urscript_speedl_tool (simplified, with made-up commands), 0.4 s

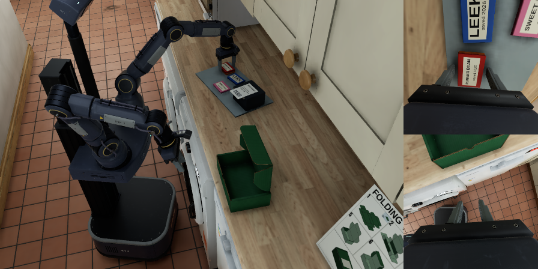R -123 1031 911, 31 95 -1, -4 0 -100, 36. L 86 1133 1698, 0 100 -1, -89 0 -46, 72. Base. Camera 1164, -3 69 72, 100 5 0

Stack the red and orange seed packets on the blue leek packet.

right: speedl(in_tool([0.000, 0.000, 0.000, 0.00, 0.00, 0.00]), a=5)
right: rq_move(172)
left: speedl(in_tool([0.000, 0.000, 0.024, 0.01, -0.01, 0.00]), a=5)
left: rq_move(131)
set_base([0.000, 0.000, 0.000])
